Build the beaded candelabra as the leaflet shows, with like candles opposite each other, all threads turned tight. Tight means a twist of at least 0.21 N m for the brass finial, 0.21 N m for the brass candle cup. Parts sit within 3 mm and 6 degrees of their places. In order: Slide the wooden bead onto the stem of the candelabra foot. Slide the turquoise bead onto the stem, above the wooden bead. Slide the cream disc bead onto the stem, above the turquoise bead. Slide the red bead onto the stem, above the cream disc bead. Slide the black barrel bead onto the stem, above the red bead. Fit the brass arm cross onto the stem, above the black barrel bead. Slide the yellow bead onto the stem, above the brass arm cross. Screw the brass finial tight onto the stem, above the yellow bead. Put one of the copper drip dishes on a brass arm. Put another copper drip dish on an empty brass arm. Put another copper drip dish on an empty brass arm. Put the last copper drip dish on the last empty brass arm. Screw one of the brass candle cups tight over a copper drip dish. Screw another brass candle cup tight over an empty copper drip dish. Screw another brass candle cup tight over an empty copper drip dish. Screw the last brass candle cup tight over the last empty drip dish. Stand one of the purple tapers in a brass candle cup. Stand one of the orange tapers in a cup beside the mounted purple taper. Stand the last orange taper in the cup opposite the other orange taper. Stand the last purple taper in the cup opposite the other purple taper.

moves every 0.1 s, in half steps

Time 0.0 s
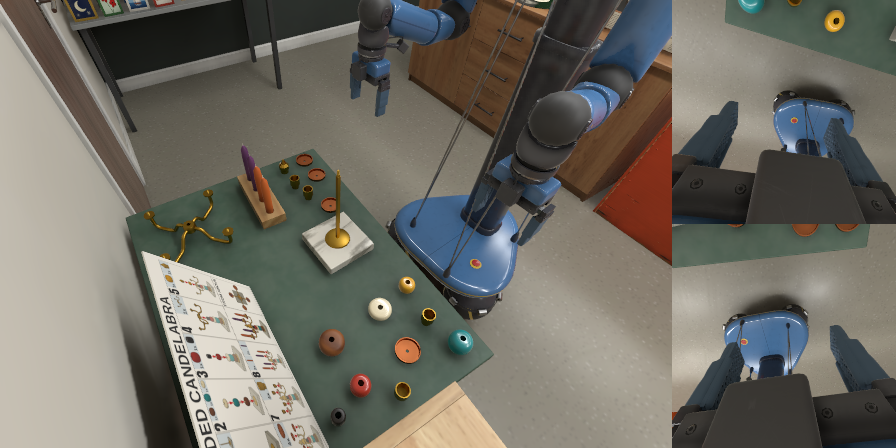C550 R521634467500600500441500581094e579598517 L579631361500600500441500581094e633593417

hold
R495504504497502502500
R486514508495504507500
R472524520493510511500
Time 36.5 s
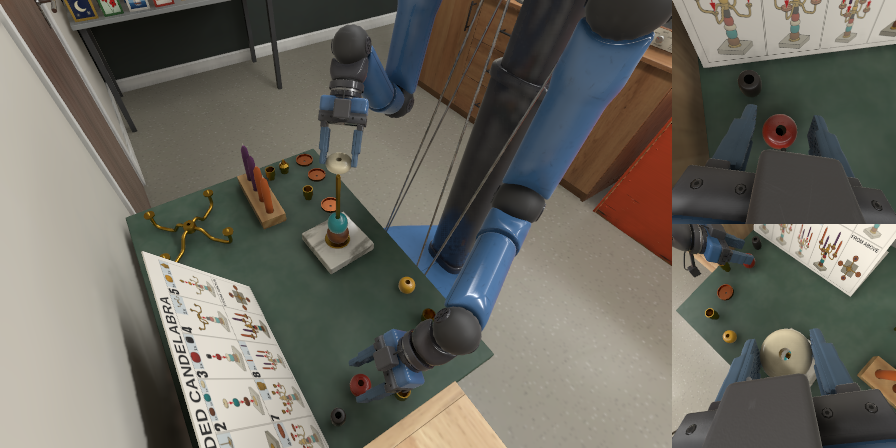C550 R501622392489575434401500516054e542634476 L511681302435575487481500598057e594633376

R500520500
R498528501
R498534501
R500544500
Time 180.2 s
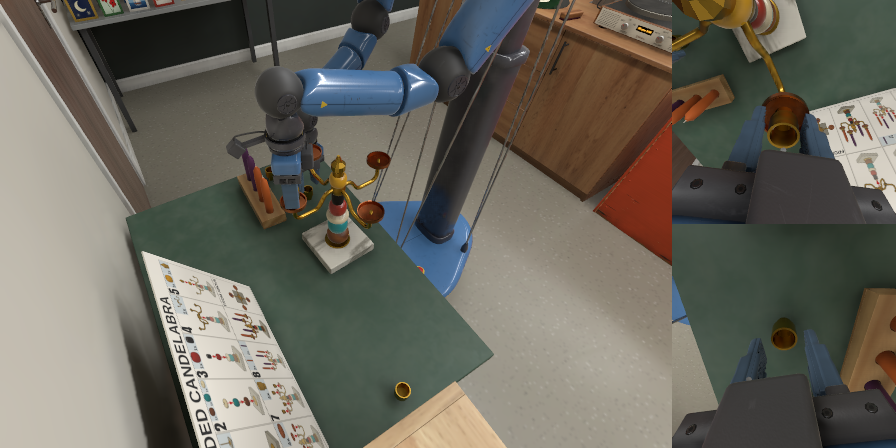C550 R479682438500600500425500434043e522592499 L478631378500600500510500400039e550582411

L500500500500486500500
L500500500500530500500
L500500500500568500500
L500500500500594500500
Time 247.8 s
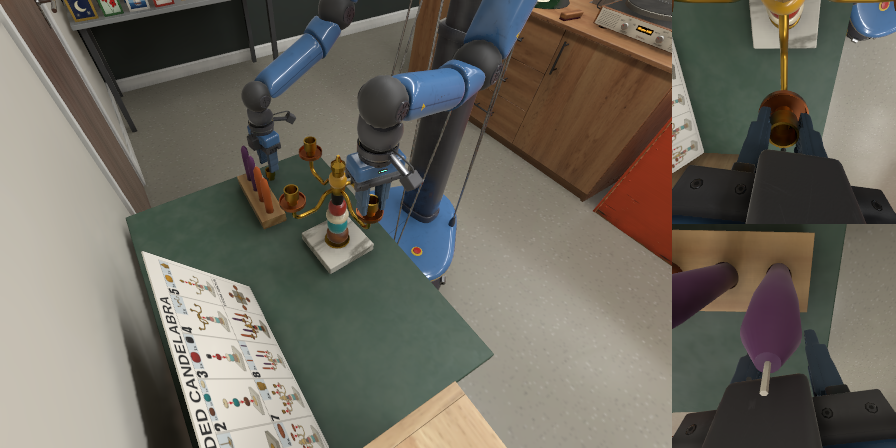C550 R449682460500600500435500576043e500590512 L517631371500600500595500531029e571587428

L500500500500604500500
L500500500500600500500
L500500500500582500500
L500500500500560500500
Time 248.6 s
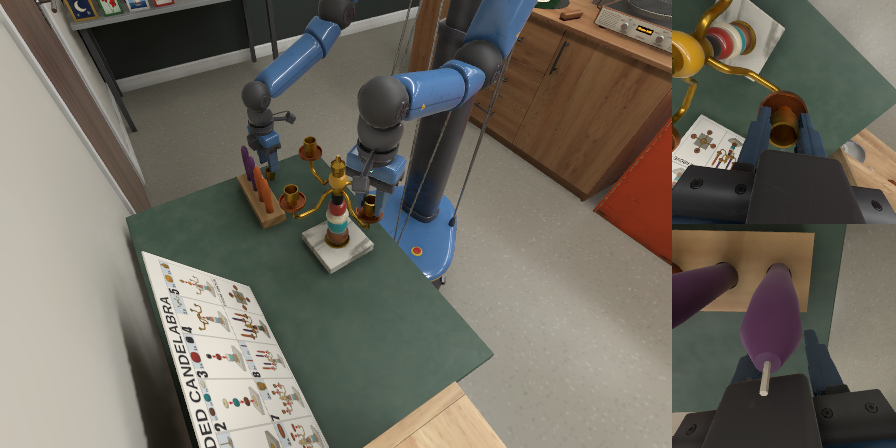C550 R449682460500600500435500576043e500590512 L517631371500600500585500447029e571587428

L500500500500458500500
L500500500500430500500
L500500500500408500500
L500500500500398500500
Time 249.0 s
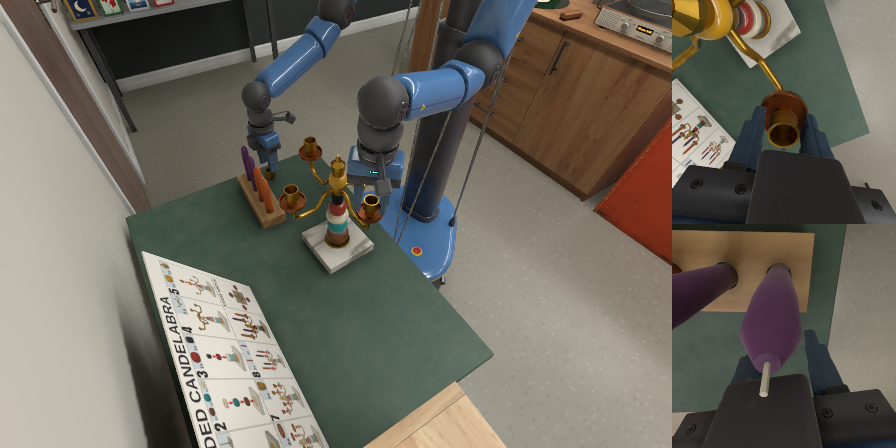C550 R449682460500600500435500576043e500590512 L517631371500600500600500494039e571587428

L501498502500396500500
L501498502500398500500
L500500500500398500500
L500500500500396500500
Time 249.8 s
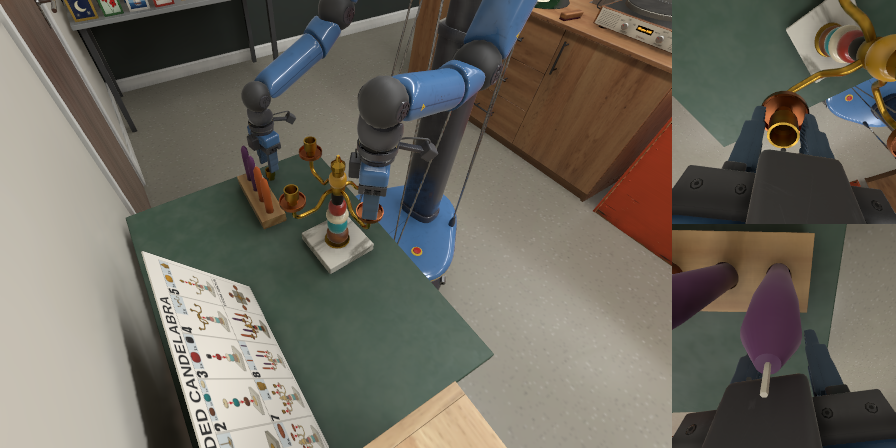C550 R449682460500600500435500576043e500590512 L517631371500600500506500600039e571587428

L501498502500396500500
L500498500501396502500
L500500500501396502500
L500500500502396499500
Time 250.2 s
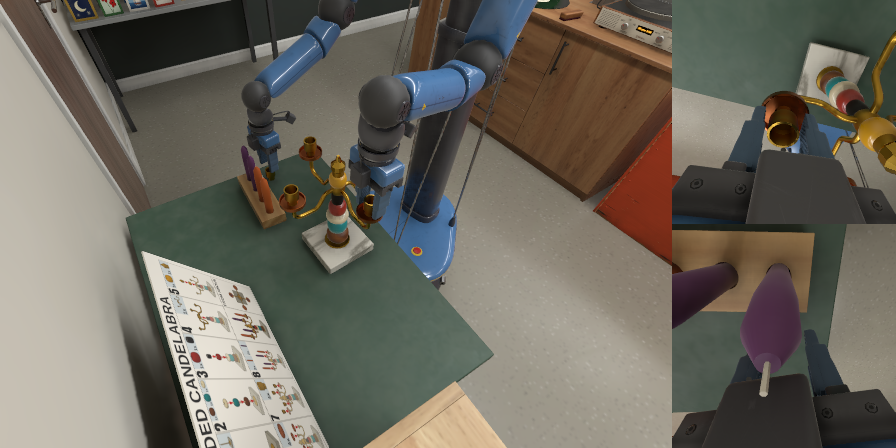C550 R449682460500600500435500576043e500590512 L517631371499600500433500574039e571587428

L500500500502398499500
L500498500500398500500
L501500502500396500500
L501500502500396500500
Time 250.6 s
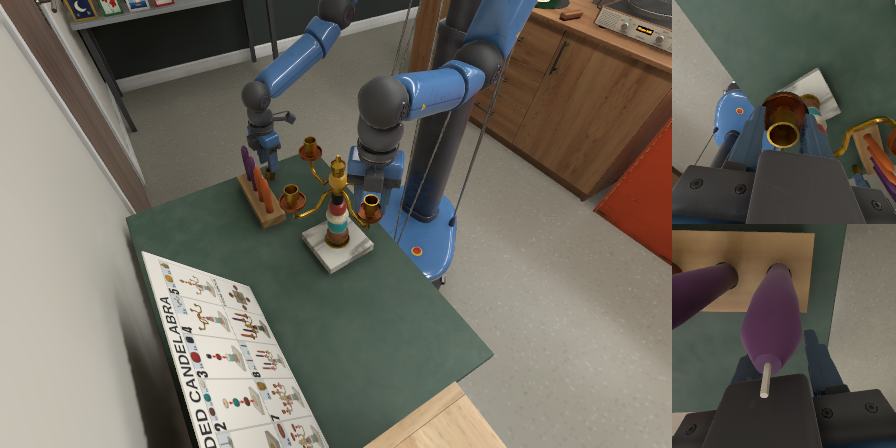C550 R449682460500600500435500576043e500590512 L517631371500600500400500505039e571587428

L500500500500398500500
L500498500500398500500
L500498500500396500500
L500500500500396500500
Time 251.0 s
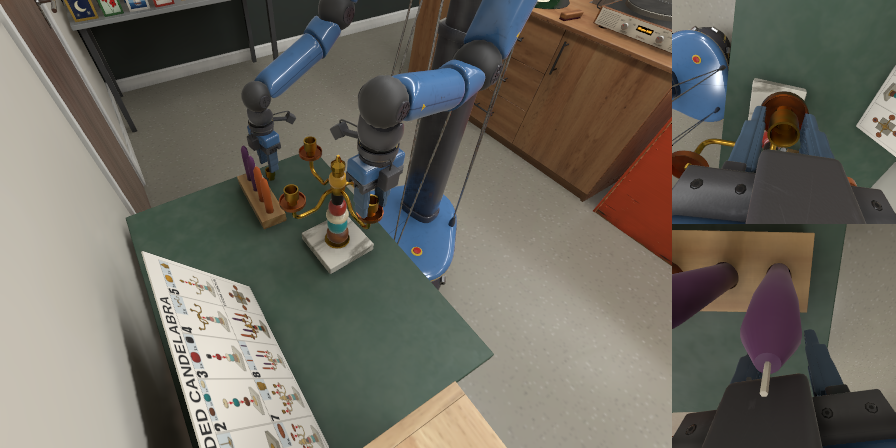C550 R449682460500600500435500576043e500590512 L517631371500600500426500433039e571587428

L500500500500396500500
L500500500500396500500
L500498500500398500500
L500498500500398500500
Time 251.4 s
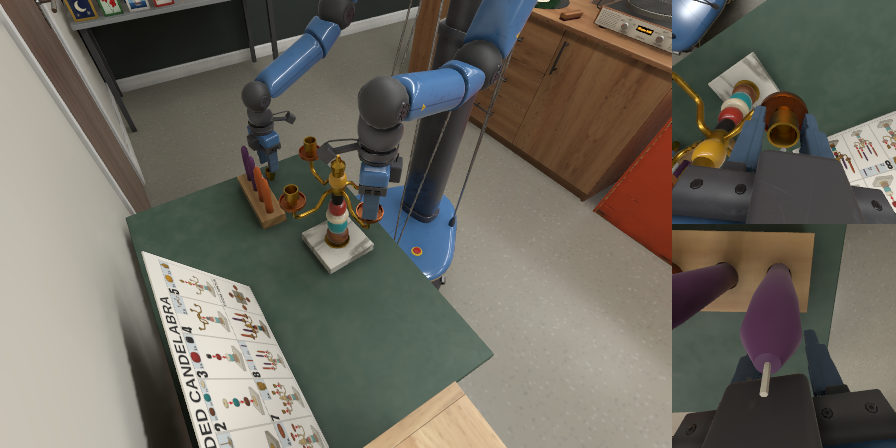C550 R449682460500600500435500576043e500590512 L517631371500600500496500400039e571587428

L500500500500400500480
L501500502500416500500
L501500502500442500500
L500498500500486500500
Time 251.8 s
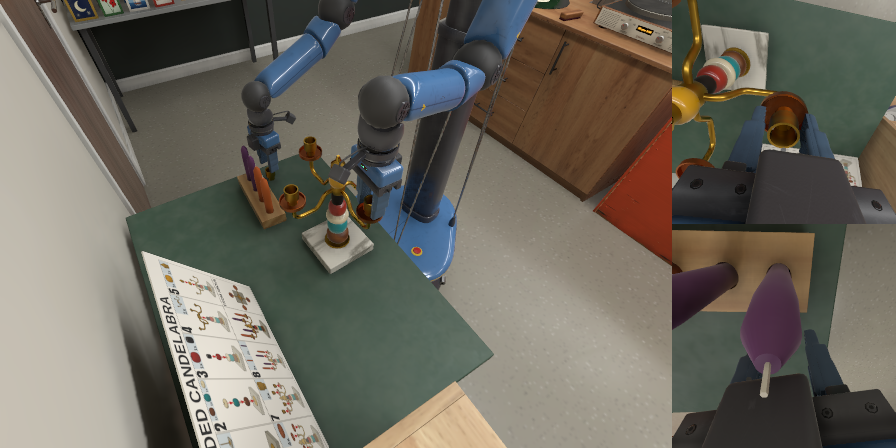C550 R449682460500600500435500576043e500590512 L517631371500600500554500416039e571587428

L500498500500530500500
L500500500500568500500
L500500500500592500500
L500500500500602500500
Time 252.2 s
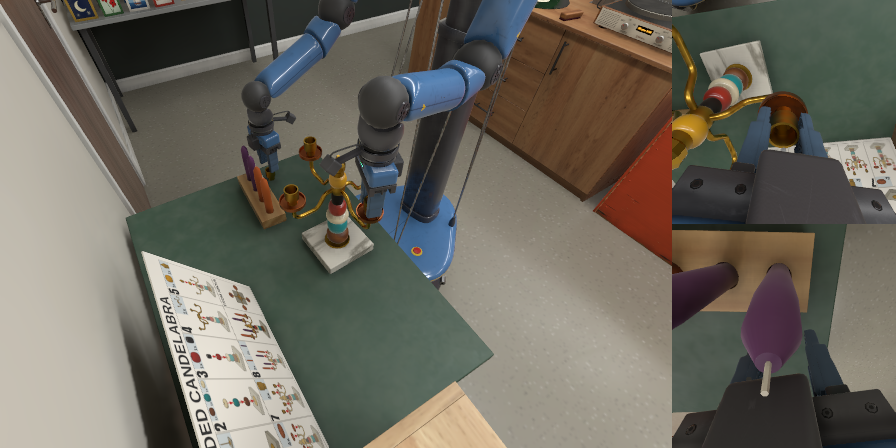C550 R449682460500600500435500576043e500590512 L517631371500600500513500401029e571587428

L500500500500604500500
L500500500500604500500
L500500500500604500500
L500500500500602500500
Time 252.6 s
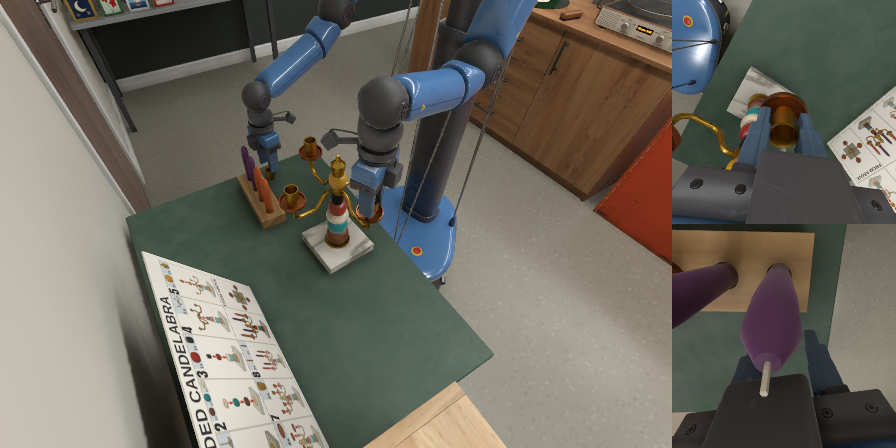C550 R449682460500600500435500576043e500590512 L517631371500600500439500421029e571587428

L500500500500602500500
L500500500500604500500
L501500502500604500500
L501500502501604502500
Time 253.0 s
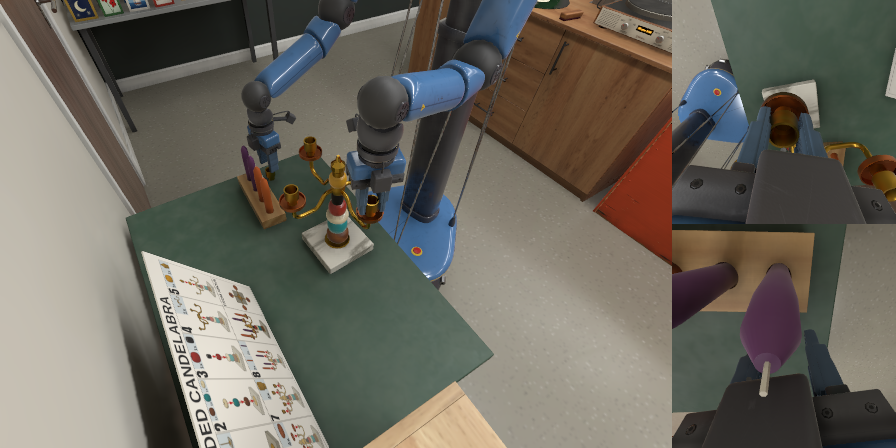C550 R449682460500600500435500576043e500590512 L517631371500600500401500487029e571587428

L501500502501604502500
L501500502501602502500
L501500502501602502500
L501500502501604502500
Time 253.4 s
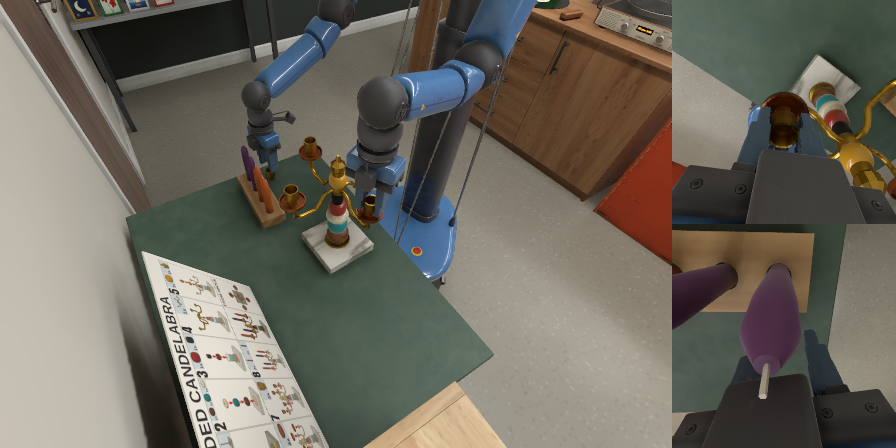C550 R449682460500600500435500576043e500590512 L517631371500600500421500561029e571587428

L501500502501604502500
L501500502501604502500
L501500502501604502500
L501500502501604502500
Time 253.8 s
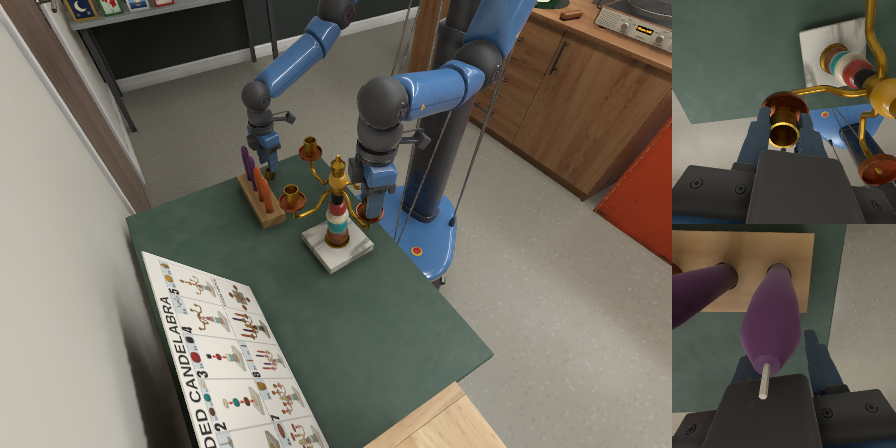C550 R449682460500600500435500576043e500590512 L517631371500600500488500599029e571587428

L501500502501602502500
L500500500501602502500
L500500500500604500500
L500500500500604500500
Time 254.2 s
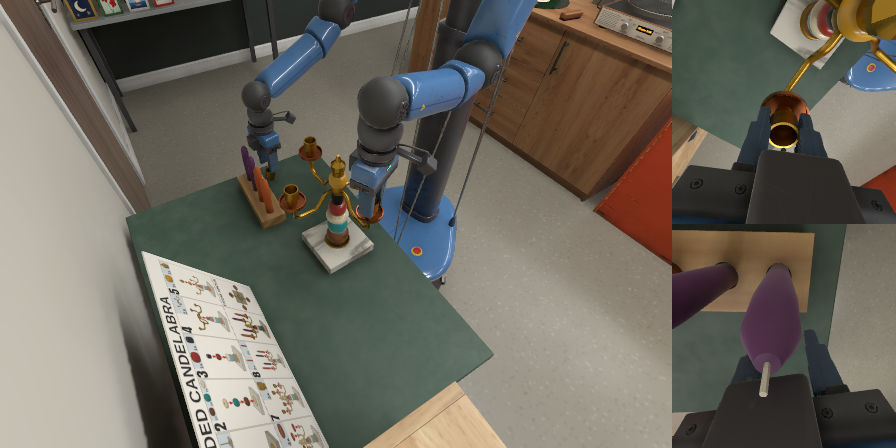C550 R449682460500600500435500576043e500590512 L517631371500600500562500579029e571587428

L500500500500604500500
L500500500500604500500
L500500500500604500500
L500500500500604500500
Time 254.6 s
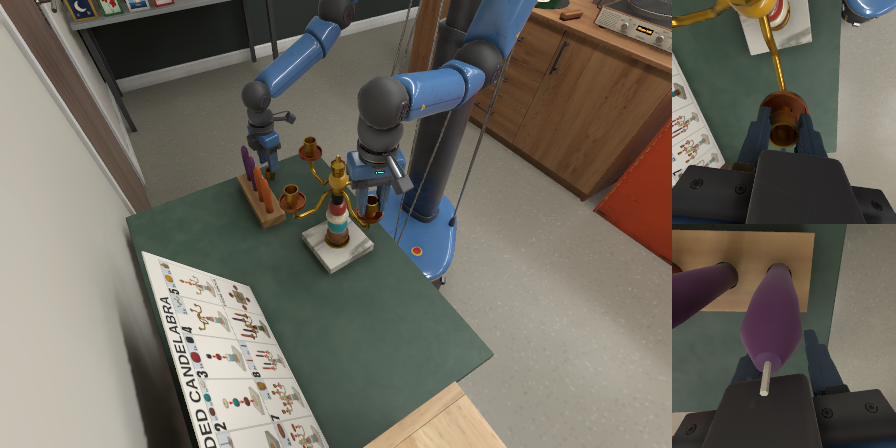C550 R449682460500600500435500576043e500590512 L517631371500600500599500511029e571587428

L500500500500600500500
L500500500500582500500
L500500500500560500500
L500500500500534500500
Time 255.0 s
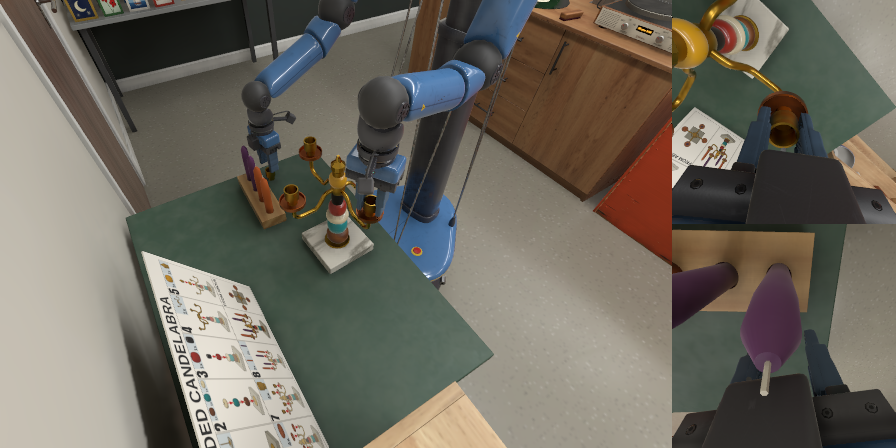C550 R449682460500600500435500576043e500590512 L517631371500600500587500451029e571587428

hold
hold
L500500500500480500510
L500500500500456500500
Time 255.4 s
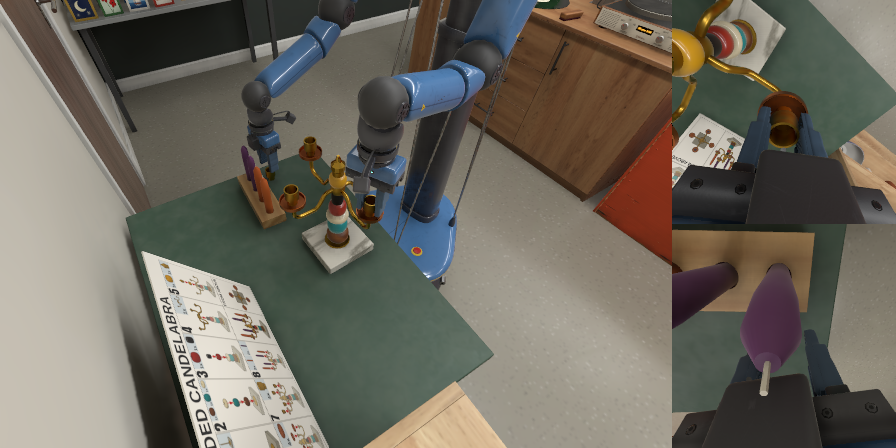C550 R449682460500600500435500576043e500590512 L517631371500600500588500452029e571587428

L500500500500430500500
L500500500500408500500
L500498500500398500500
L501498502500396500500
